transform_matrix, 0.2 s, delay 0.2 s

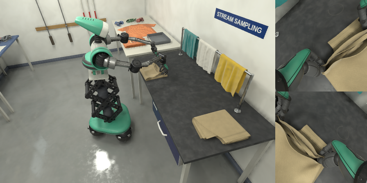R 622 -91 841, -45 7 -89, 88 18 -43, 0, tips 16 40 125, 22 53 126, 4 49 126, -12 47 122, -28 83 110. L 631 132 838, -44 -6 -89, -89 18 43, 0, tips 16 -37 125, 21 -51 126, 3 -46 125, -12 -47 122, -27 -49 110. Base. Camera 72 -1557 1830, 15 77 -62, 97 -24 -7
right matrix: -0.136 0.882 -0.450 0.622 0.981 0.184 0.065 -0.091 0.140 -0.433 -0.890 0.841; gripper: 0.000; thumb: 0.016 0.040 0.125; index: 0.022 0.053 0.126; middle: 0.004 0.049 0.126; ring: -0.012 0.047 0.122; little: -0.028 0.083 0.110
left matrix: -0.133 -0.886 -0.444 0.631 -0.983 0.177 -0.059 0.132 0.131 0.428 -0.894 0.838; gripper: 0.000; thumb: 0.016 -0.037 0.125; index: 0.021 -0.051 0.126; middle: 0.003 -0.046 0.125; ring: -0.012 -0.047 0.122; little: -0.027 -0.049 0.110
base: 0.000 0.000 0.000

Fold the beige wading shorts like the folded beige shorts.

right matrix: -0.136 0.883 -0.449 0.631 0.981 0.183 0.064 -0.091 0.139 -0.431 -0.891 0.838; thumb: 0.021 0.080 0.101; index: 0.019 0.027 0.113; middle: 0.005 0.035 0.118
left matrix: -0.135 -0.883 -0.449 0.638 -0.982 0.180 -0.058 0.133 0.132 0.433 -0.892 0.833; thumb: 0.021 -0.079 0.100; index: 0.018 -0.027 0.113; middle: 0.006 -0.035 0.118; little: -0.027 -0.050 0.110
